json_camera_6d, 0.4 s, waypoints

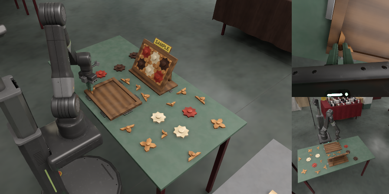R -352 -54 1580, 0 74 67, 85 35 -39, 10. Base. Camera 1061, 0 -74 -67
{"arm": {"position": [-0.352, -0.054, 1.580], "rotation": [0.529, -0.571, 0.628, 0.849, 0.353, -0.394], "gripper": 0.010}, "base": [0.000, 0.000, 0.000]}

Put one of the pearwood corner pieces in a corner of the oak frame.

{"arm": {"position": [-0.355, -0.050, 1.584], "rotation": [0.529, -0.571, 0.628, 0.849, 0.353, -0.393], "gripper": 0.022}, "base": [0.000, 0.000, 0.000]}
